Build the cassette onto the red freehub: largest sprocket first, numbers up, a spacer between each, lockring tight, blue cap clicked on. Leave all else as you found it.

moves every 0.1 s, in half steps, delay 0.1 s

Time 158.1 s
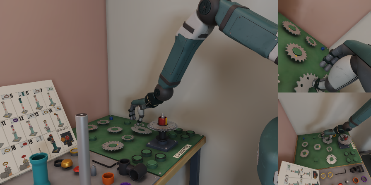C512 R491587500481595524442469576031t515524625i521569626m504569625e553475427

R495520495
R498518500
R498512500
R500508500
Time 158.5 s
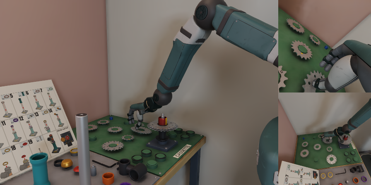C512 R491591500481595524442469575030t515524625i521569626m504569625e551477428

R499506498
hold
R498504500
R498504500
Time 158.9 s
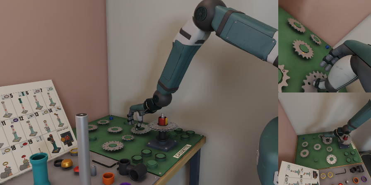C512 R490592499481595524442469575030t515524625i521569626m504569625e551478428

R496504499t500500499
R497504497500498500500
R497502497
R497502497
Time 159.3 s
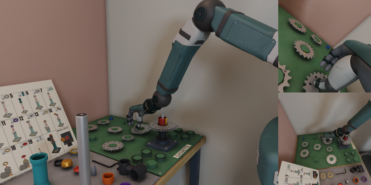C512 R490592499481595524441469575029t515526624i521569626m504569625e551478428

R496502499t501498501
R496502499
hold
hold
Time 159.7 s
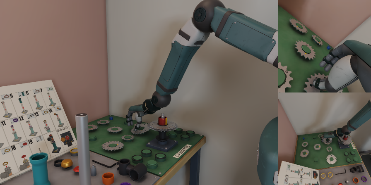C512 R489592499481595524441469575030t515525624i521569626m504569625e550478428

hold
R500496500
R500490498t500498501
R500486498
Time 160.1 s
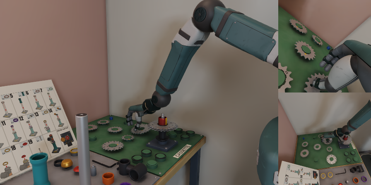C512 R489591499481595524441469575030t515524624i521569626m504569625e551478427

R500484500
R500480500t500499500
R502474499497500497500t500501499
R509478496488500489500
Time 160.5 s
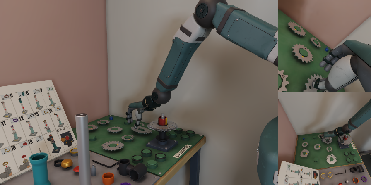C512 R490586498482596522441471575031t515523625i521569626m504569625e552474426

R516488493478500480500
R518494492472502477500
R519500490470502477500
R519500490470502477500
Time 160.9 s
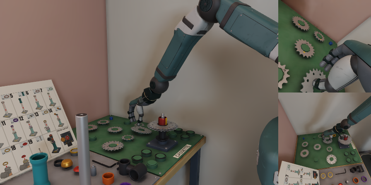C512 R494586496496600505439493579030t515524624i521569626m504569625e554471425

R519502490472502479500
R519504490474502480500
R516508491477502482500
R509514496486500489500
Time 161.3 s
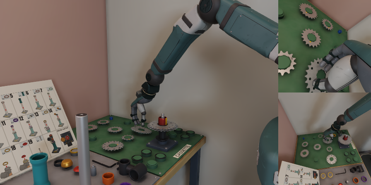C512 R498587493510598486441517579030t515524624i521569626m504569625e554473426

R504518499
R500516500
R500516500
R498514500
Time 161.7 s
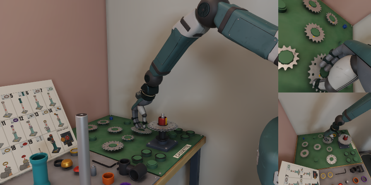C512 R498590493512598484441520578030t515524624i521569626m504569625e553476427

R498510500
R499506498
R499506498
R499506498
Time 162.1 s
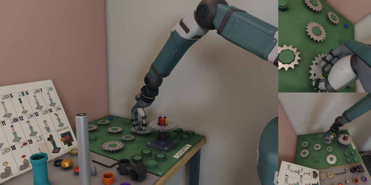C512 R498592492512598484441520578030t515524624i521569626m504569625e552477428

R497504497
hold
R497502497
R497502497498498500500
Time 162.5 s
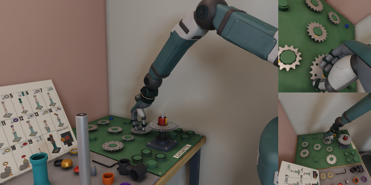C512 R498592492512598484441520578030t515524624i521569625m504569625e552477428

R497502495
R497500497
R497498497
hold
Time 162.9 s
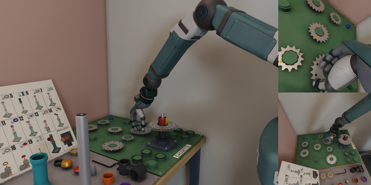C512 R497592491513598483440521577030t515524624i521569626m504569625e551477427

hold
hold
R500490500
R500478500t500494500i500506500m500507500
R500470500502500500500t500482500i500518500m500517500
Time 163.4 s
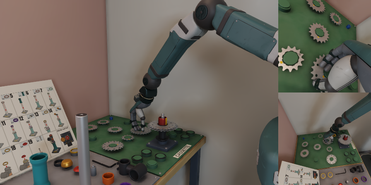C512 R497591491513598483440521577031t515524624i521569626m504569625e552476427

R497470503503498503500t500471500i500529500m500529500
R490478508512498509500t500469498i500534496m500532499
R480488514521498517500t500469492i500531490m500533492
R476498515526500520500t498481493i500519491
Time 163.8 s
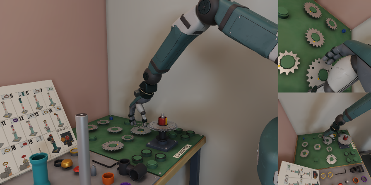C512 R495586493508599490438513578095t515493624i521603624m504602626e553472425

R476506517528500523500t498488494
R478508515528498523500t500495497
R480508514524498520500i500501500
R488504507514500511500
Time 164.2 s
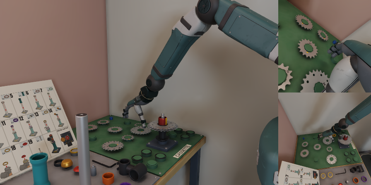C512 R490587497492599509438488577096t514477617i521617617m504618618e552474425

hold
R498500500
hold
R500500500
hold
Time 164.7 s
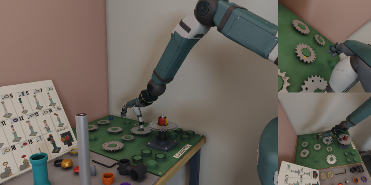C512 R488587498489599513438483577096t515476617i521618617m504618618e551474425

hold
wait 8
R500514500
R500528500
R500534500
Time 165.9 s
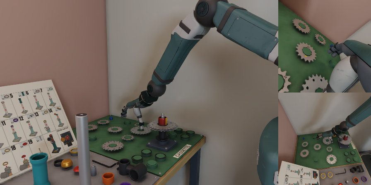C512 R488590498489599513438483577096t515476617i521618617m504618618e551476426

R500528500502500500500
R500520500
R499514504
R500508508
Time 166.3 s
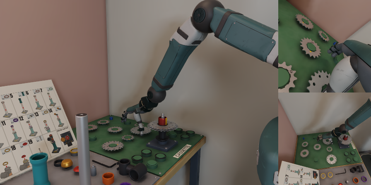C512 R488595498489598514438482577096t515476617i521618617m504618618e550479428

R502502509
R506498508500502500500
R513500505
R518500504500502500500
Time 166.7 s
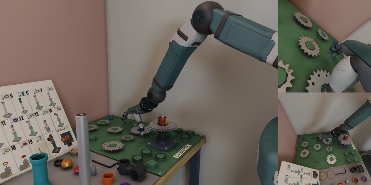C512 R490595499489598514439482577096t515476616i521618617m504618618e550480429

R518500504500504500500
R517500506
R517500508500502500500
R517500508500502500500
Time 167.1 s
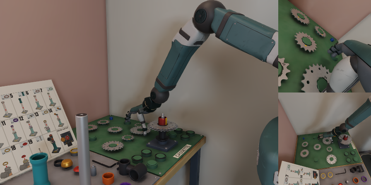C512 R493595501489598514441482579096t515476616i521618617m504618618e552479429

R515500508500504500500
R509500506
hold
hold
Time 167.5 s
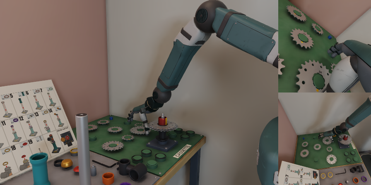C512 R495595502490598514442482580096t515476616i521618617m504618618e553479430

hold
R502500500t500499499
R504500501
R507502497499500498500
R506506493495500497500
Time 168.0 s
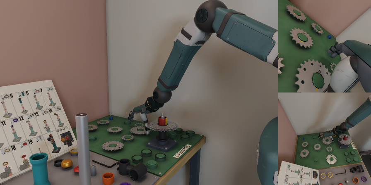C512 R496595502490599514442483580096t515475615i521618617m504618618e553479430

R501510494491500494500t500501501
R499512498489500493500
R498510500
hold
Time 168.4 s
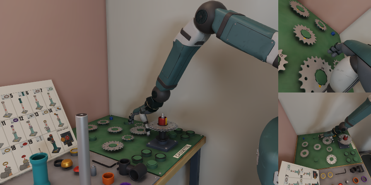C512 R496597501494600508442490581096t515476616i521618617m504618618e552480430

hold
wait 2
R500498500
hold
Rt500502501i500495503m500495503
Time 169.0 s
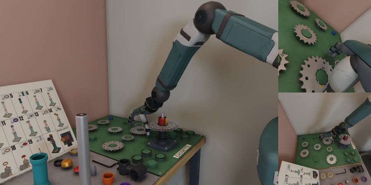C512 R496597501494599508442490581096t515476616i521618617m504618618e552480430

Rt500505503
Ri500495503m500495503
Ri500495503m500495503
Rt500502501m500496503
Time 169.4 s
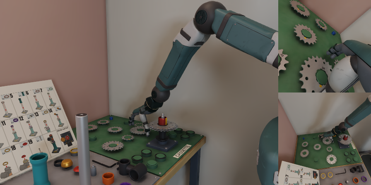C512 R496597501494599508442490581096t515480619i521612621m504613622e552480430

Rt500502501i500495503m500496503
Rt500497498i500495502m500495502
Ri500495503m500494502
Ri500496502m500494501
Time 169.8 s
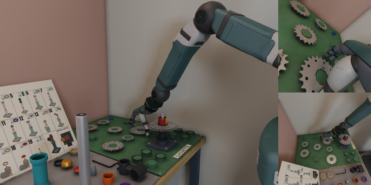C512 R496597501494599508442490581096t515479618i521606624m504606625e552480430

hold
Ri500498501m500495500
Ri500494501m500495500
Rm500495500
